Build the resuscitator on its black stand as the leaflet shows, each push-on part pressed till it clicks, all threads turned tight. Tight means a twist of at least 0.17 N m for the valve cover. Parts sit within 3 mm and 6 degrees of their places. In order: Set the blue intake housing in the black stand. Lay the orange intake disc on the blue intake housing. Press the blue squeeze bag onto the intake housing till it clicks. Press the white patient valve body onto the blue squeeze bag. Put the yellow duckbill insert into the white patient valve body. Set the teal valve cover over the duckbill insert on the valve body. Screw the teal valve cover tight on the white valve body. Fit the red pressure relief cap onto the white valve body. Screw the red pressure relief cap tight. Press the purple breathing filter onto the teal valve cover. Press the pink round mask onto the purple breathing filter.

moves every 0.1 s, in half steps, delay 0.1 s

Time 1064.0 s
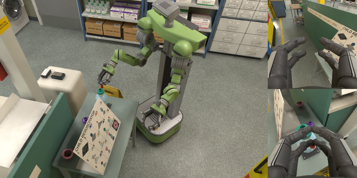C547 R440781530449552432420500560000t519492646i518505646m482508647r482495646e515797615 L520754419441527424421500562030t519523646i518478646m482477646r482523647e575789520

R502502502
R502506502
R500512502i500495498m500495497r500505498
R500520502r500505499
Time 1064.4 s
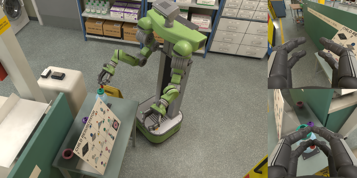C547 R440782530449552432420500560000t519492646i518505646m482508647r482496645e515797616 L520754419441527424421500562030t519523646i518478646m482477646r482523647e575789520

R498528500r500504499
R496534500
R496538500
Ri500496498r500499500
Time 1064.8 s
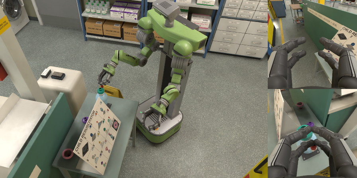C547 R440782530448550431420500560000t519492646i518505646m482511647r482499643e516798616 L521753420440527424421500562030t519523646i518478646m482477646r482523647e575789520

hold
hold
Rm500493498r500498502
hold
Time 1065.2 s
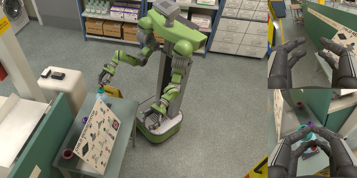C547 R440783530448550431420499560000t519492646i518505646m482510646r482499642e516798616 L521754420440527424421500562030t519523646i518478646m482477646r482523647e575789520

hold
Rm500494498r500498502
Rr500497502
hold
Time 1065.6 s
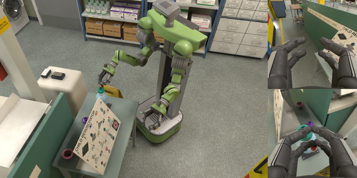C547 R440783530448550431420499560000t519492646i518505646m482510646r482499642e516798616 L521753420440527424421500562030t519523646i518478646m482477646r482523647e575789520

hold
Rm500495499
Rt500502498
hold
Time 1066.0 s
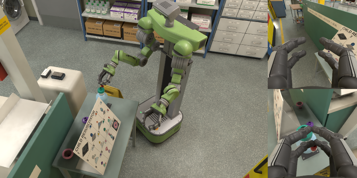C547 R440783530448550431420499560000t519492646i518505646m482510646r482499641e516798616 L521753420440527424421500562030t519523646i518478646m482477646r482523647e575789520

Ri500497498r500497503
Rt500502499
Rr500496502
Rm500496499
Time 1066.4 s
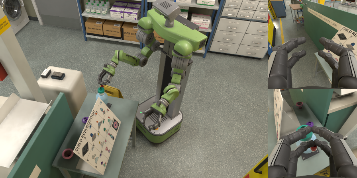C547 R440783530448550431420499560000t519492645i518505646m482510646r482499642e516798616 L521753420440527424421500562030t519523646i518478646m482477646r482523647e575789520

hold
hold
hold
hold
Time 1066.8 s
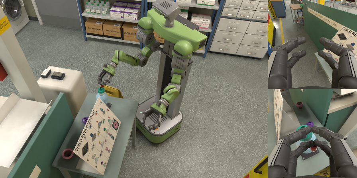C547 R440783530448550431420499560000t519492645i518505646m482510645r482498641e516798616 L521753420440527424421500562030t519523646i518478646m482477646r482523647e575789520

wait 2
Rr500496503
Ri500496499
hold
Rm500497500
hold
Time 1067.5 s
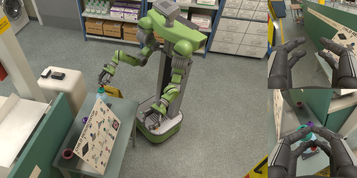C547 R440783530448550431420499560000t519492646i518505646m482510645r482498641e516798616 L521753420440527424421500562030t519523646i518478646m482477646r482523647e575789520

hold
hold
hold
hold
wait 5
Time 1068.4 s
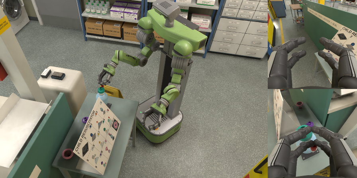C547 R440783530448550431420499560000t519492646i518505646m482510645r482498641e516798616 L521753420440527424421500562030t519523646i518478646m482477646r482523647e575789520

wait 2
Rm500498499
hold
Rm500498500r500496503
Rr500495503
hold
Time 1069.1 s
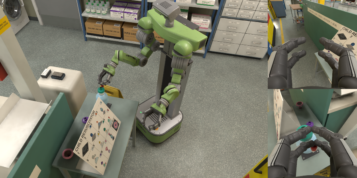C547 R440783530448550431420499560000t519492646i518505646m482510645r482498641e516798616 L521753420440527424421500562030t519523646i518478646m482477646r482523647e575789520

hold
hold
hold
hold
hold
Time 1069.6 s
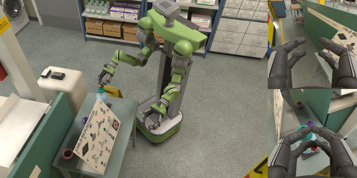C547 R440783530448550431420499560000t519492646i518505646m482510645r482498641e516798616 L521753420440527424421500562030t519523646i518478646m482477646r482523647e575789520

Rm500497500
Rr500496503
hold
hold
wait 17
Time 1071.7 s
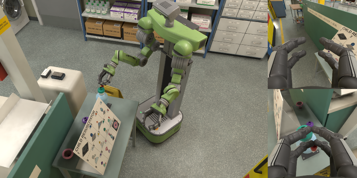C547 R440783530448550431420499560000t519492646i518505646m482510645r482497641e516798616 L521753420440527424421500562030t519523646i518478646m482477646r482523647e575789520

Rm500496500
hold
hold
Rr500497503
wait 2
R496530494
R498522494
R498512494
R498502496
